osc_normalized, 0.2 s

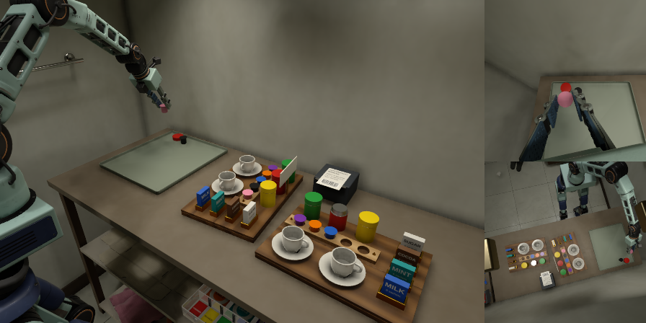R 738 275 988, 55 16 -82, 27 -96 -1, 34. Base. Camera -111 -747 1424, 71 51 -49, 58 -81 -1

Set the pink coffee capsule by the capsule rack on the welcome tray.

[-0.052, -0.263, 0.084, -0.005, -0.006, -0.061, 0.54, 0.000, 0.000, 0.000]
